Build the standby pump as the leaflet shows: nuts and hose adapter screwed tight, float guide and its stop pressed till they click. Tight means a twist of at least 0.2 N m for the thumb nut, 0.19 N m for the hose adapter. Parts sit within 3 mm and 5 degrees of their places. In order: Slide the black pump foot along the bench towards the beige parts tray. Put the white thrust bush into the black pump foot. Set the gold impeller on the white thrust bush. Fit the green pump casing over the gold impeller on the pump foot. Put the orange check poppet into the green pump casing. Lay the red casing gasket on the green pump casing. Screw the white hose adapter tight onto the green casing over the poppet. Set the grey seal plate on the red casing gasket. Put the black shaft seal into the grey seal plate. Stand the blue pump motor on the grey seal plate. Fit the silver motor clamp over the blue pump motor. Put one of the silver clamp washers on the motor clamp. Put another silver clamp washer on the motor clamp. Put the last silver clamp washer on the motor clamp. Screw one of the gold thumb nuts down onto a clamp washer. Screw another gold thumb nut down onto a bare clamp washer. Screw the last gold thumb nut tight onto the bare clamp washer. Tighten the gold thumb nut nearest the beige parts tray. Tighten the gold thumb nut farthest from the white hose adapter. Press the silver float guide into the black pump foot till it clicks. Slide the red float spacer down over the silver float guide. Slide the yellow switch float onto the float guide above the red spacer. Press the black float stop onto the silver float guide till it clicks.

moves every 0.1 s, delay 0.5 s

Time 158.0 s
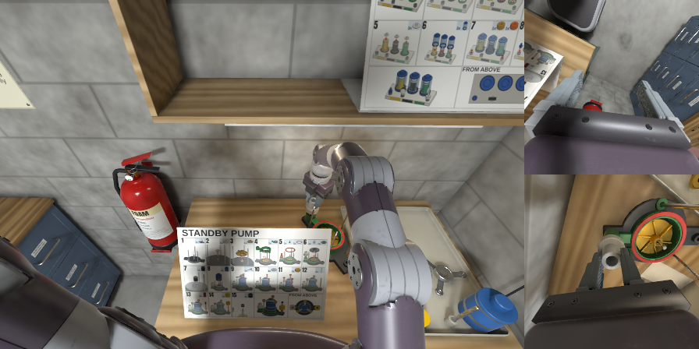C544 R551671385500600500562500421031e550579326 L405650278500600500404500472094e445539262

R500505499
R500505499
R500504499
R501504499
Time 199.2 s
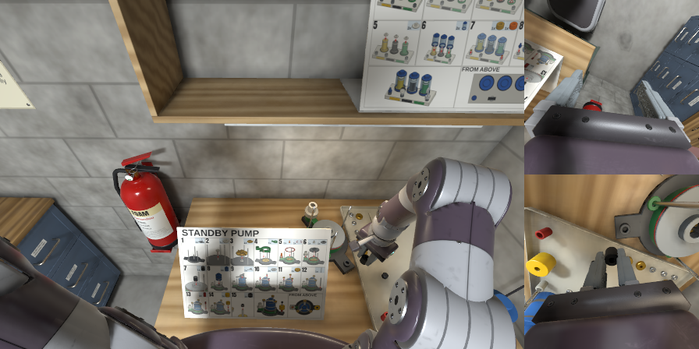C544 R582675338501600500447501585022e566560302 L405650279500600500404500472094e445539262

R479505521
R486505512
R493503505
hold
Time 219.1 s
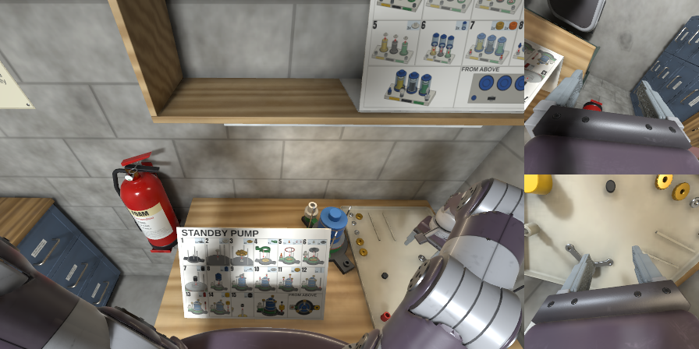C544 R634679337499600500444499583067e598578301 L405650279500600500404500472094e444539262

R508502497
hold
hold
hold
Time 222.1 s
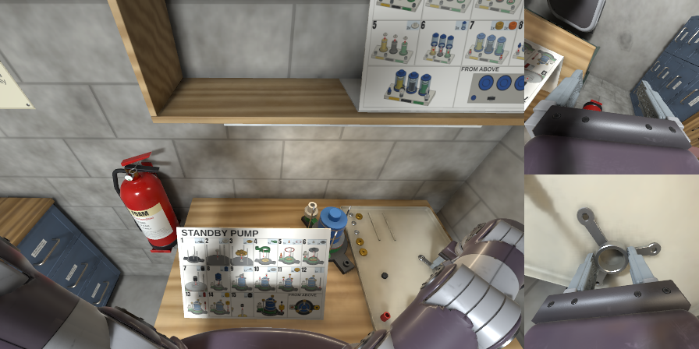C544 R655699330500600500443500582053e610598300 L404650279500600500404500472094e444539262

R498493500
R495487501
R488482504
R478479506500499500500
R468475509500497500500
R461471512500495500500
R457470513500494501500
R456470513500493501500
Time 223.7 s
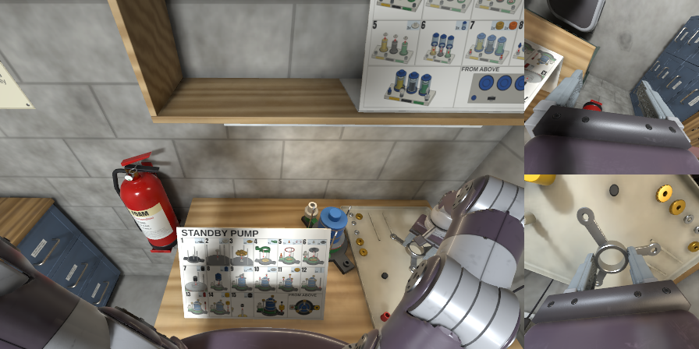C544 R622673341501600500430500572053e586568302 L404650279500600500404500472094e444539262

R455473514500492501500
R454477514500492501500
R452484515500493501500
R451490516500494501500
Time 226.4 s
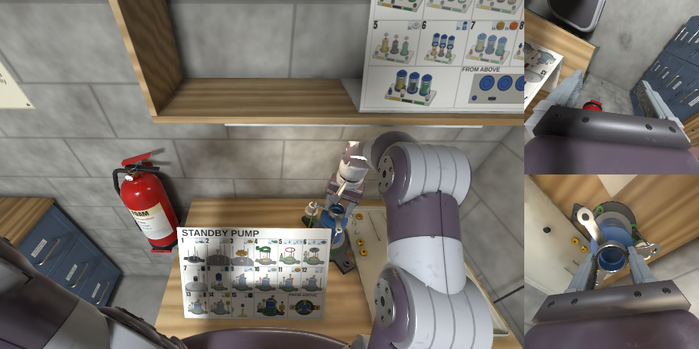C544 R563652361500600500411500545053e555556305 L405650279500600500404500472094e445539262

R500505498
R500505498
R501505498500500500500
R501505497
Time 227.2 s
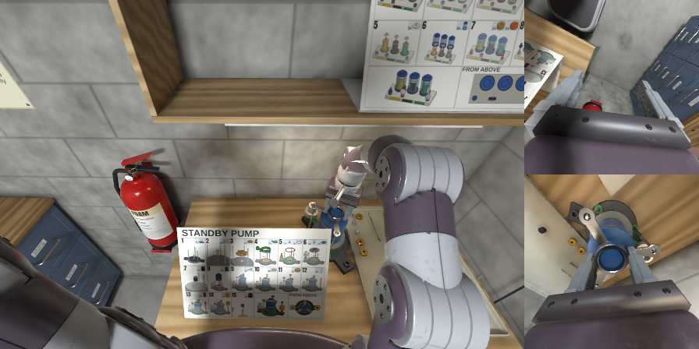C544 R563657362500600501411500545053e555558306 L405650278500600500404500472094e445539262

hold
R501498498500500500500
hold
hold
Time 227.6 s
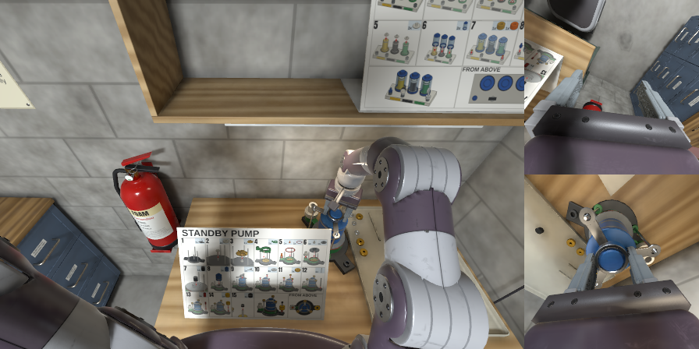C544 R563659362500600501411500545053e556559307 L405650278500600500404500472094e445539262

hold
hold
hold
R501499498500501500514
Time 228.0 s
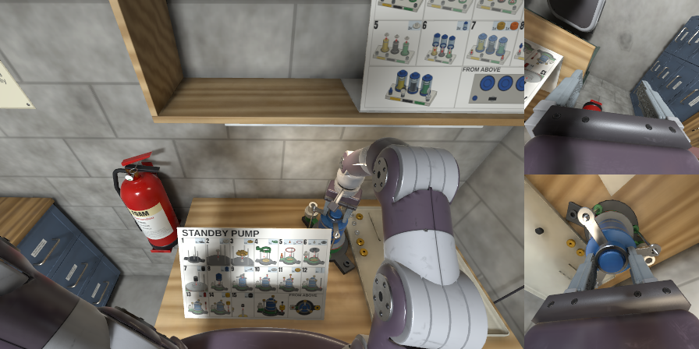C544 R563659362500600500410500545053e556559307 L405650278500600500404500472094e445539262

hold
R501499498
hold
R500498499
R500492499
R501486498
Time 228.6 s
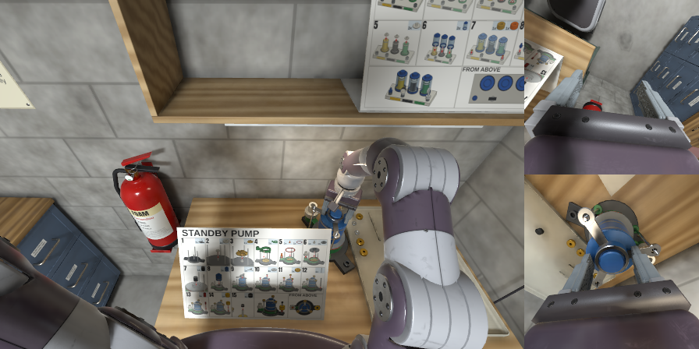C544 R563659362500600500411500545067e556559307 L405650278500600500404500472094e445539262

R503484495500499500500
R506485491500497500462
R513486483500493500500
R519489476500490500500
R521499473500488500500
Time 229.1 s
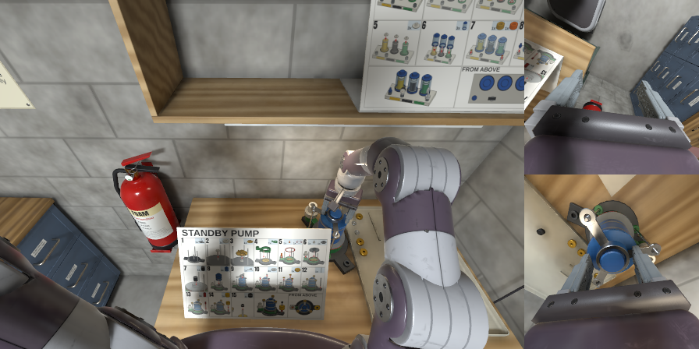C544 R563657361500600501411500545067e555558306 L405650278500600500404500472094e445539262

R520509473499487499500
R518518477499487499500
R515523481499489499500
R511520486500494499500
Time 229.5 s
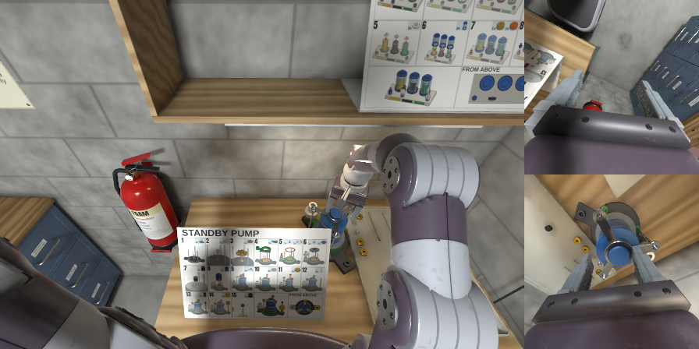C544 R567651356500600501408499539067e557553299 L405650278500600500404500472094e445539262

R507514491500497500500
R503506495500499500500
R501501498
hold
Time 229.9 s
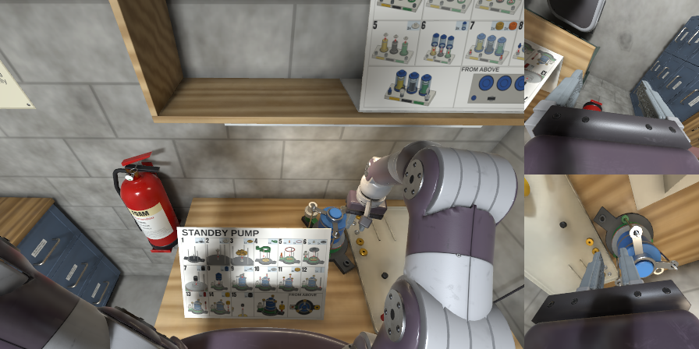C544 R575656346500600500402500521029e561553297 L405650279500600500404500472094e445539262

hold
B501499500
B507493500
B515484500
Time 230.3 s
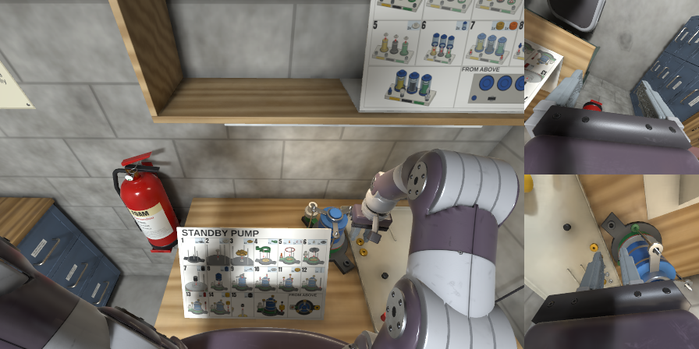C544 R577662343500600500401500516029e562554297 L405650279500600500404500472094e445539262

B518480500
B515485500
hold
hold
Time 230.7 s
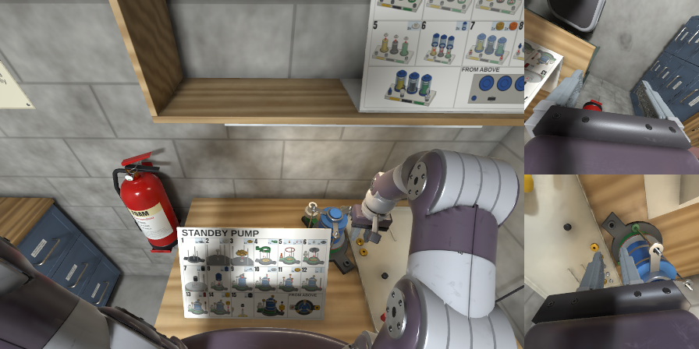C544 R578661343500600501401500516029e563554298 L405650279500600500404500472094e446539263

hold
hold
hold
hold
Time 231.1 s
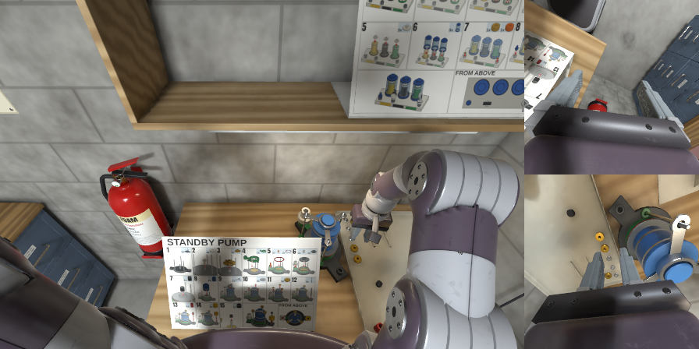C545 R576663342499600500401499516029e559554295 L404650278499600499404499472094e442539260

hold
hold
hold
hold
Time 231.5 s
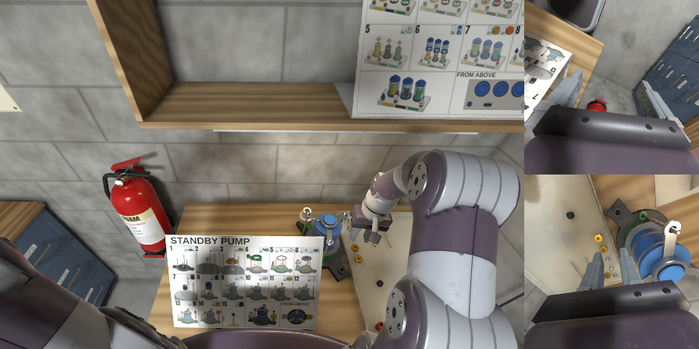C544 R578661343500600500401500516029e563554298 L405650279500600500404500472094e446539263

R500501499 L500501499
R501507500e500507500 L501507500e500507500
R501515500e500516500 L501514500e501516500
R500519499e500520499 L500519500e501521500
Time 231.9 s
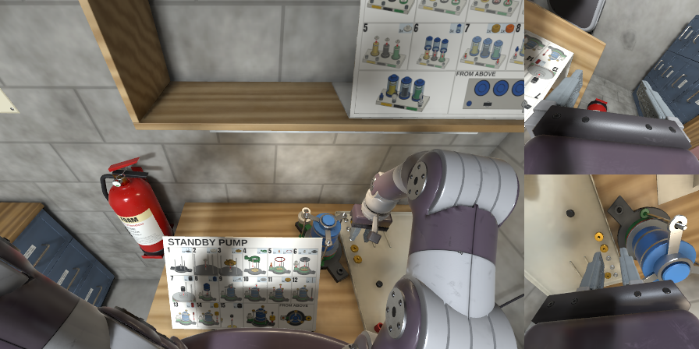C544 R577661343500600500401500516029e562554297 L405650279500600500404500472094e445539262

R500518499e500520499 L499519499e501520499
R500513500e500515499 L500514499e501515500
R500506500 Le501507500
R500501499
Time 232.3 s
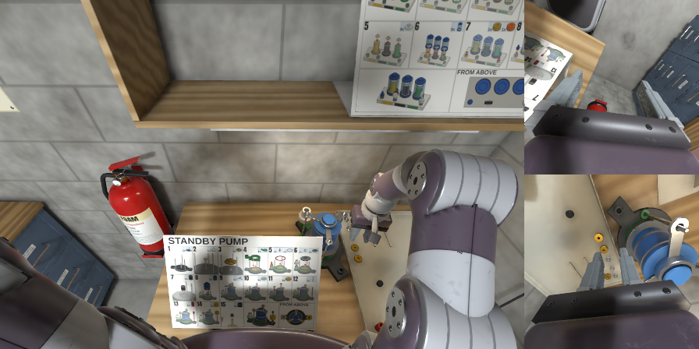C544 R577662343500600500401500516029e562554298 L405651279500600500404500472094e444539262

hold
hold
R501500500
R505504505
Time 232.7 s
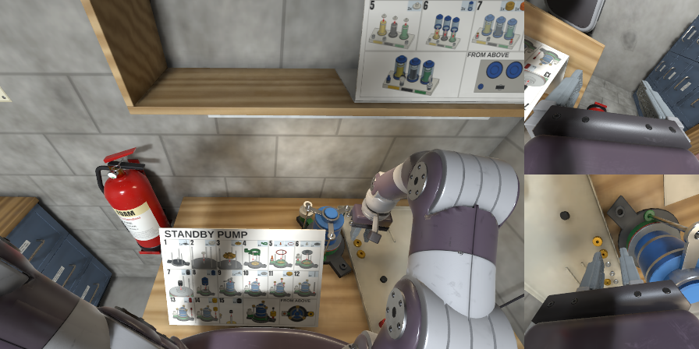C544 R577661343500600500401500516029e562554297 L405650279500600500404500472094e445539262

R511508511
R519513521
R525517530
R525519536
R520519540
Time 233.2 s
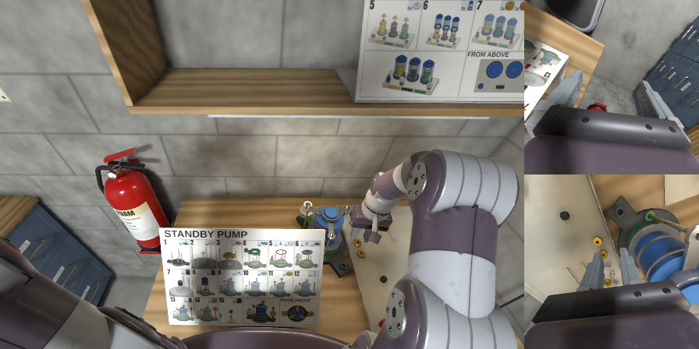C544 R578662343500600500401500516029e563555298 L405650279500600500404500472094e445539262

R508517541
R497515538
R492510529
R492506519
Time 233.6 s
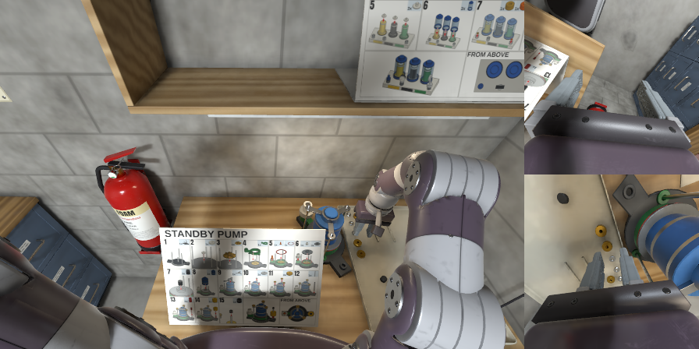C544 R586668353499600500401499516029e569565309 L405650279500600500404500472094e445539262

R495502509
hold
hold
hold
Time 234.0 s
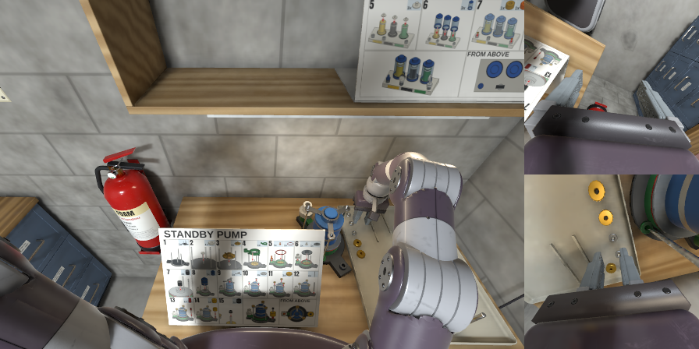C544 R589675370500600499401500517029e570577319 L405650278500600500404500472094e445539262

R500501499500498500500
R501503499500496500500
R501508499500495500500
R501513499500496500500
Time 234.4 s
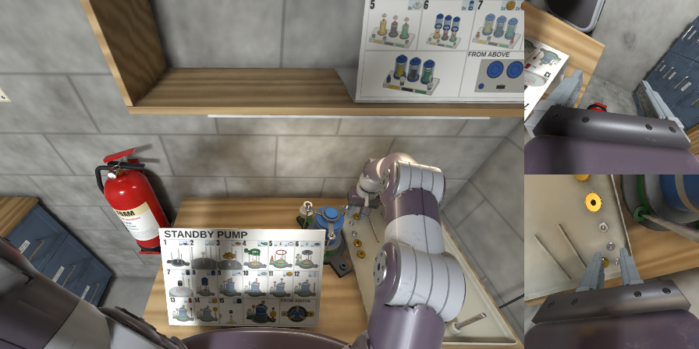C544 R587677374500600500401500516029e570579321 L405650278500600500404500472094e445539262

R500518499500497500500
R500520498
R500518499
R500514499
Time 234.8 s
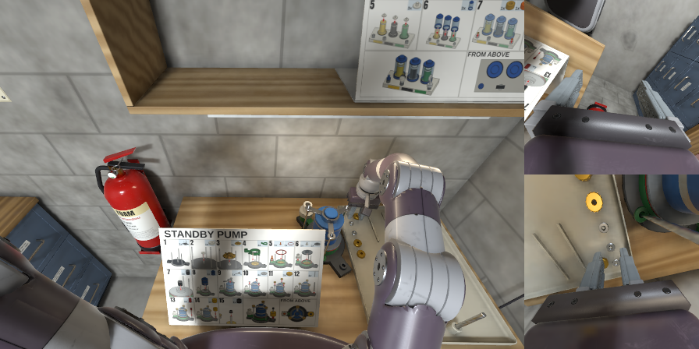C544 R588678374500600500401500513029e570580321 L405650279500600500404500472094e445539262

R500508499
hold
hold
R500498499501500500471
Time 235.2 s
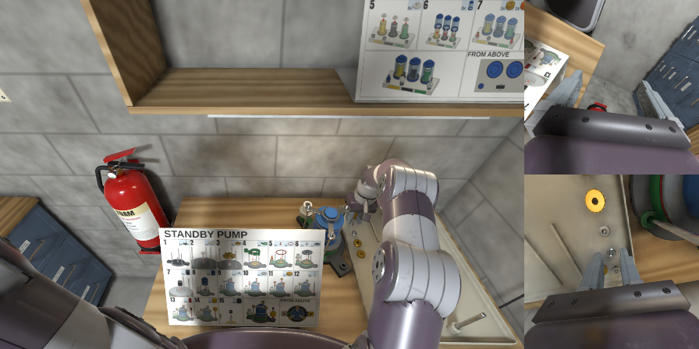C544 R588686374500600499400500509029e571585323 L405650279500600500404500472094e445539262

hold
R500499499
hold
hold
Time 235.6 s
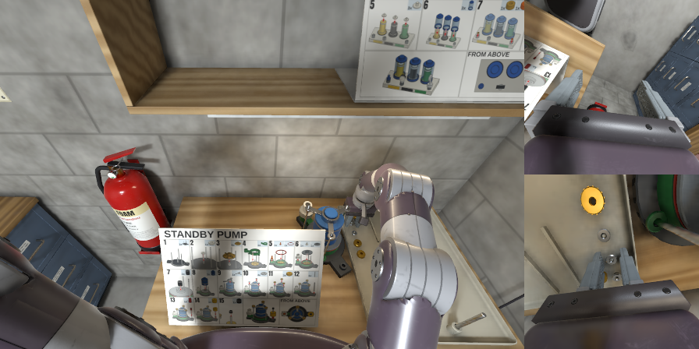C544 R588689374500600500400500509029e571587324 L405650278500600500404500472094e445539262

hold
R500490499
R500480499
R499468498499499500500
R499459497499497500500
R500452494500492500500
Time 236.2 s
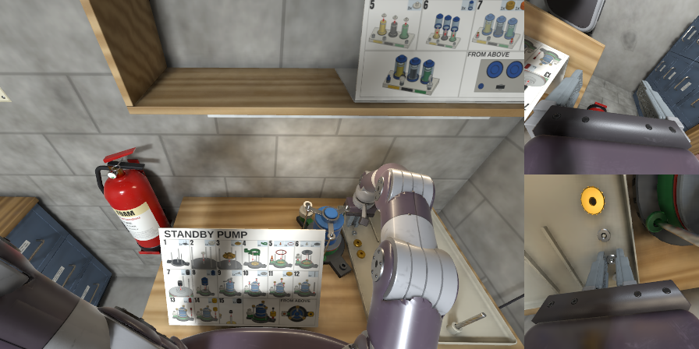C544 R588689374500600500400500509018e571587324 L405650279500600500404500472094e445539262

R499449488500486500500
R496453480499483500500
R492458475499482500500
R486461477499482500500
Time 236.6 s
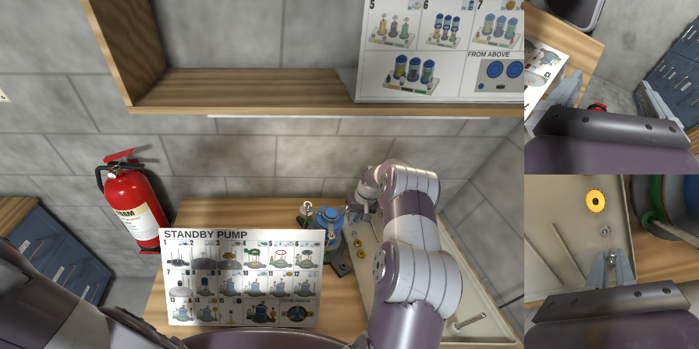C544 R588677373500600500400500507018e570578320 L405650278500600500404500472094e445539262

R479463483499483500500
R473473493499487500500
R470484502499490500500
R474494506499494501500e489495504 Le500501500
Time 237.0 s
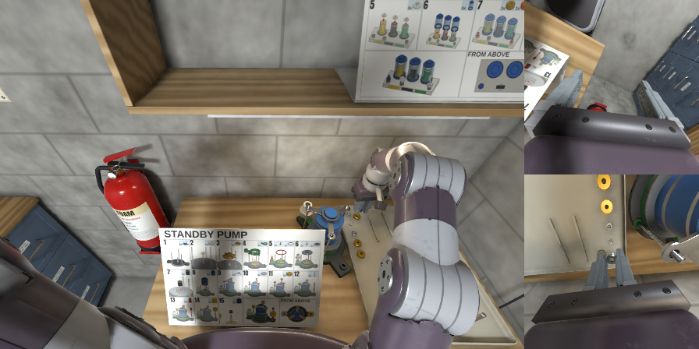C544 R586659367500600501401500487018e567563310 L405650278500600500404500472094e445539262

R481500507
R490501504
hold
hold
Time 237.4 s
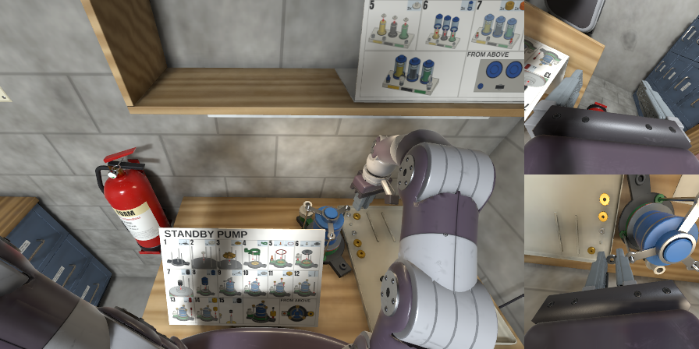C544 R577646363501600500406501466018e560556304 L405650279500600500404500472094e445539262

hold
hold
R501500497
R502501495
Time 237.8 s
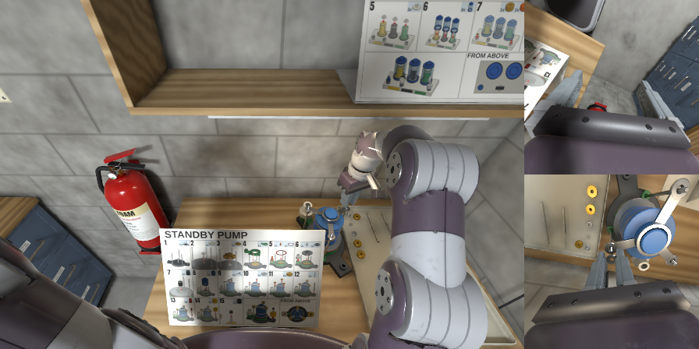C544 R570646365500600500407500462018e558556305 L405651278500600500404500472094e445539262

R503501494
R503501494
R502501496
R501501498
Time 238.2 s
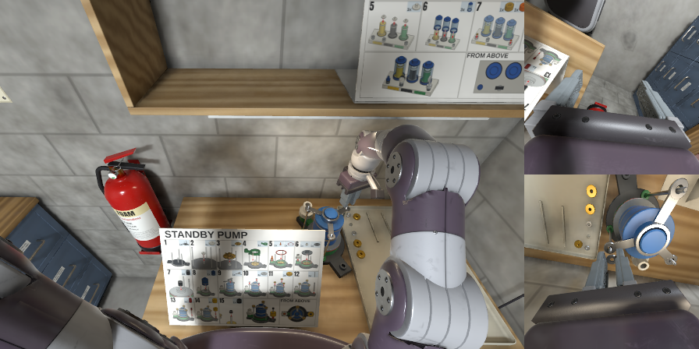C544 R570646365500600500407500462018e558555305 L405651279500600500404500472094e445539262

R501501499
R501501499
R500501499
R500501499
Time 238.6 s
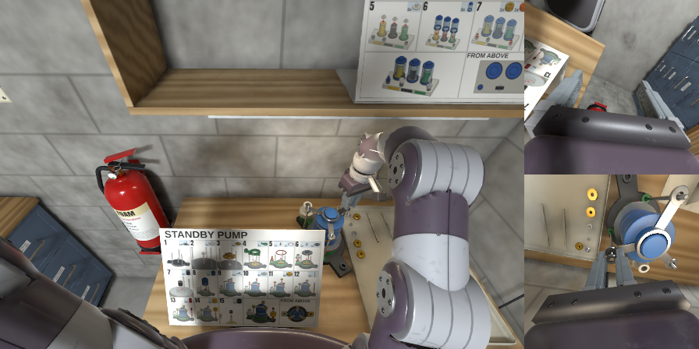C544 R571647363500600500407500462018e559555305 L405651279500600500404500472094e445539262

R500501499
R500501499
R500502499
hold
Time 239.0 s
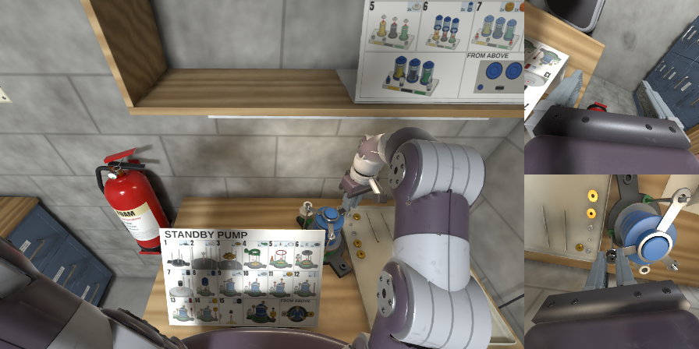C544 R572648362500600500407500462018e559555305 L405651279500600500404500472094e445539262

R500499499500500500500
hold
hold
hold
hold
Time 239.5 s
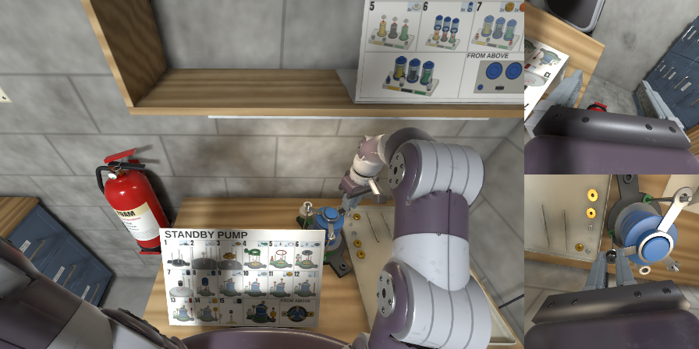C544 R572648363500600500407500462018e559555305 L405651279500600500404500472094e445539262

hold
hold
R501500498
R501501498
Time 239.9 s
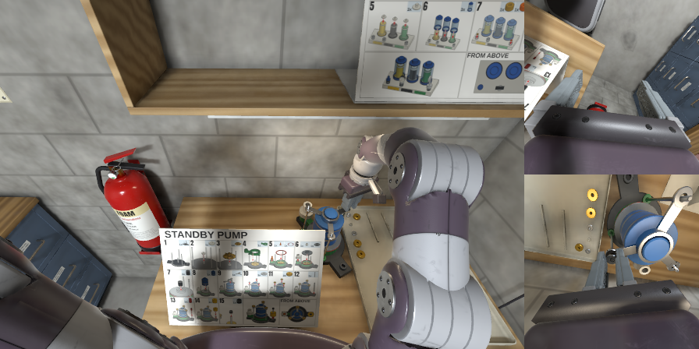C544 R571648363500600500407500462018e559555305 L405651279500600500404500472094e445539262

R501502498
hold
R500503498
R500504498
R501505498
R501503498
hold
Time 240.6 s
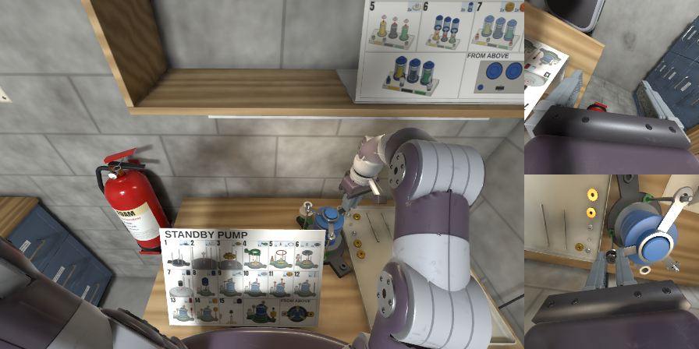C544 R572648363500600501407500462018e559555305 L405651279500600500404500472094e445539262

R501501498
R501502498
R501502498
R501502498
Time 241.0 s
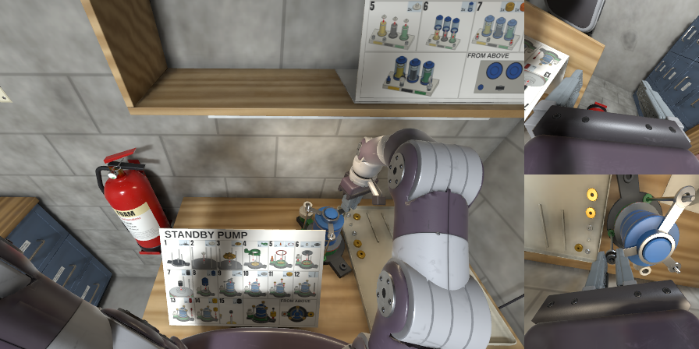C544 R572650363500600500407500462018e559556305 L405651278500600500404500472094e445539262

R501502498
hold
R501501498
hold
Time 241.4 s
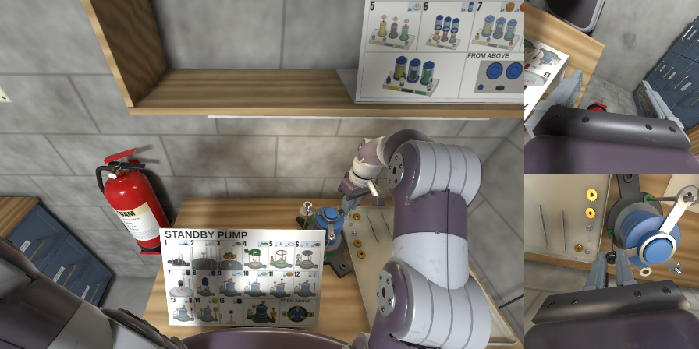C544 R572650363500600500407500462018e559556305 L405651279500600500404500472094e445539262

hold
R501499499500500500500
hold
hold
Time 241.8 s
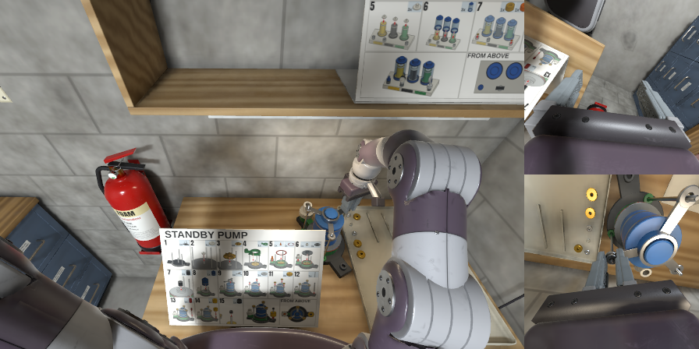C544 R572651363500600500407500462018e559556306 L405651279500600500404500472094e445539262

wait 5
R500499499500500500512
hold
hold
R501495499
R501489498
R501487495
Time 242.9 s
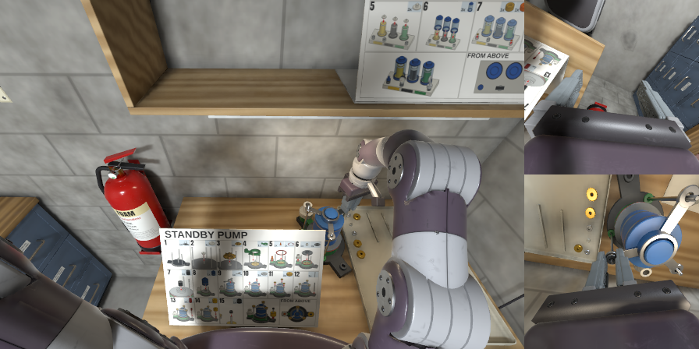C544 R571651363500600500407500462028e559556306 L405651279500600500404500472094e445539262

R503489491
R508494483499504500500
R513501475499508500500
R516509477500511500500
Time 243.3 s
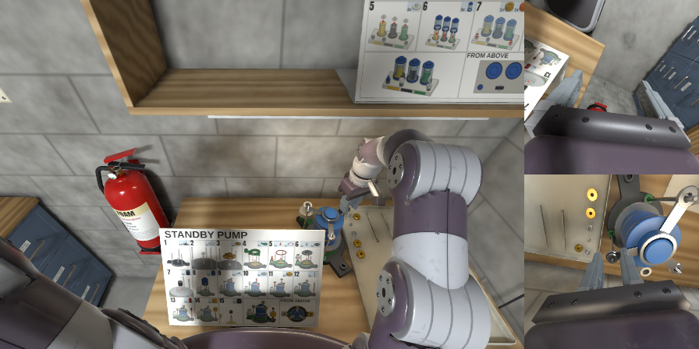C544 R572649363500600500407500462030e559555305 L405651279500600500404500472094e445539262

R518516485500513500500
R518524497500515499500
R518529508500516499500
R517529516500516500500
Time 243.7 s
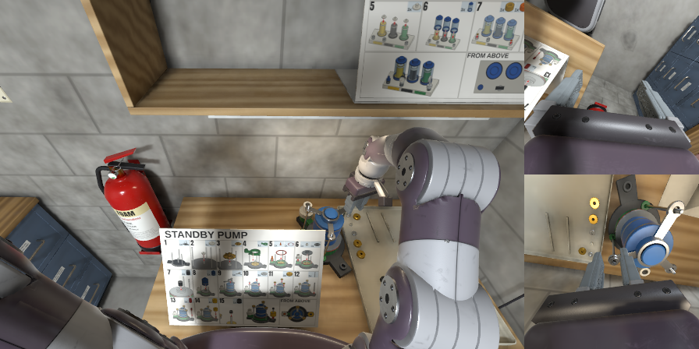C544 R575647356500600500405500468030e560552300 L405651279500600500404500472094e445539262

R516528522500515500500
R512523521500510500500
R508515516501505499500
R504507509
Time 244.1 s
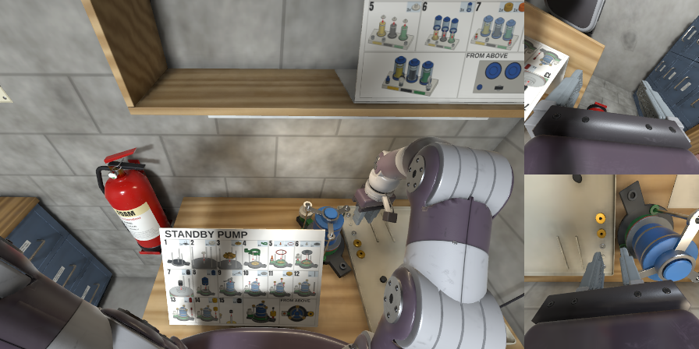C544 R582656354500600500401500489030e564556303 L405651279500600500404500472094e445539262

hold
hold
R500499499
hold
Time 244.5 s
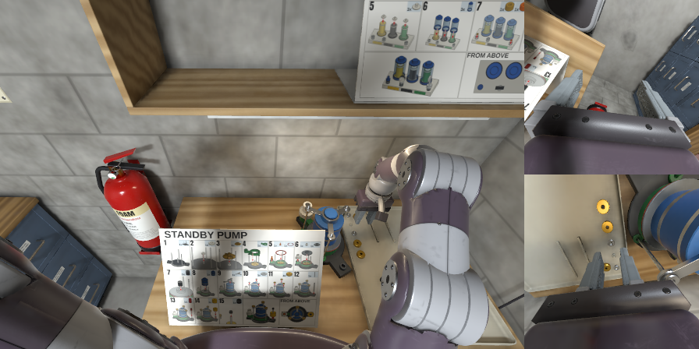C544 R588666362500600499400500505030e569566311 L405651278500600500404500472094e445539262

R500504500
R499511500
R499517500
R499521500
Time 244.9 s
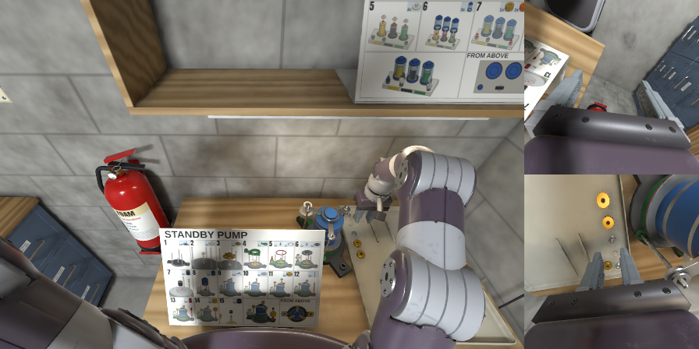C544 R588667363501600500400501505030e569566312 L405651279500600500404500472094e445539262

R500523499
R500523498
R500523499
R500523499
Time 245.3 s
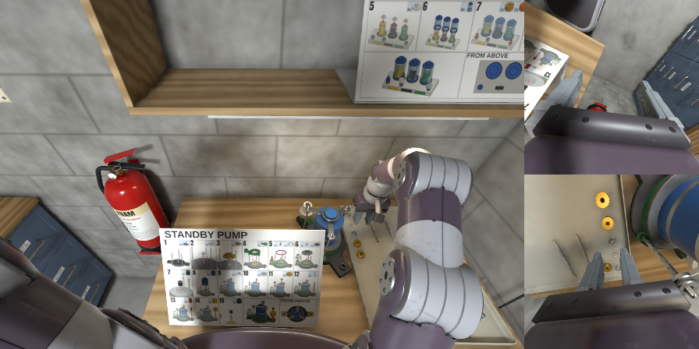C544 R588672363501600500400501505030e569569314 L405651279500600500404500472094e445539262

R500521499
R500517499
R500509499
hold
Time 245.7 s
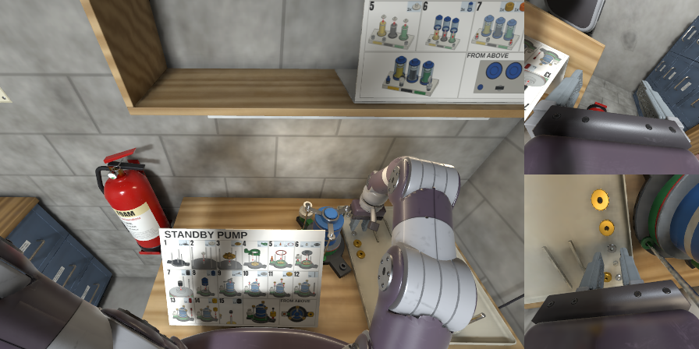C544 R588682363500600500400500505030e571575318 L405651279500600500404500472094e445539262

R500499499
R500499499500500500470
hold
hold
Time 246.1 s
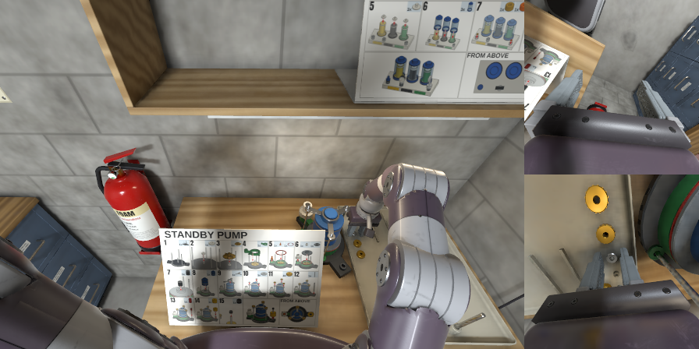C544 R588690363500600500400500505030e571580320 L405651279500600500404500472094e445539262

hold
hold
hold
R500491499
R500481499
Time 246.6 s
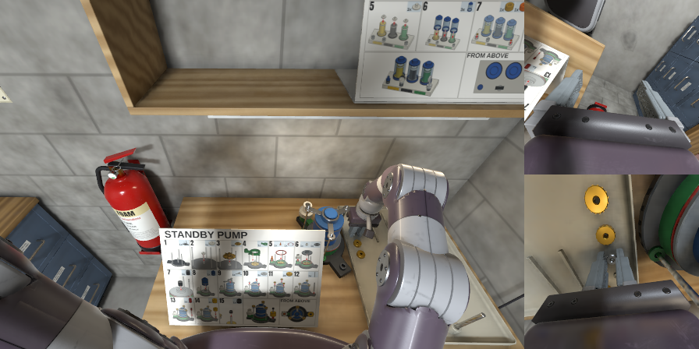C544 R588690363500600500400500505018e572580320 L405651279500600500404500472094e445539262

R500472499
R499467499
R499466499
R499468498
R496472494
R490474489500502501500
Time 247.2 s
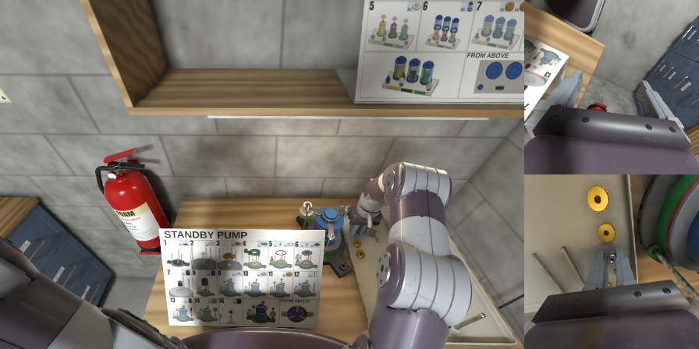C544 R588685363501600500400501505018e571575318 L405651279500600500404500472094e445539262

R483471483500505501500
R477466478499507501500
R472463476499510500500
R468464476499512501500
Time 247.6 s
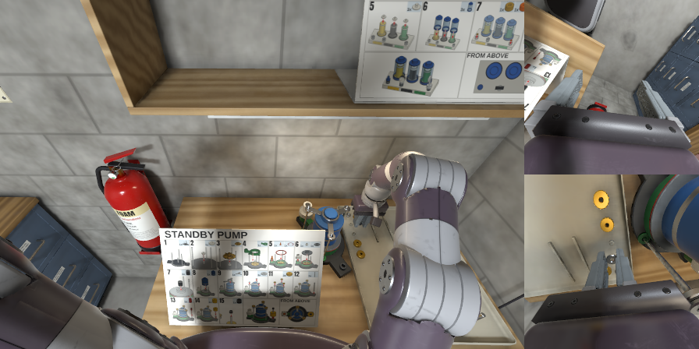C544 R587671363501600501400501505018e569567313 L405651279500600500404500472094e445539262

R464467478499513501500
R461470482499513501500
R460477491499512501500
R460485500499511502500
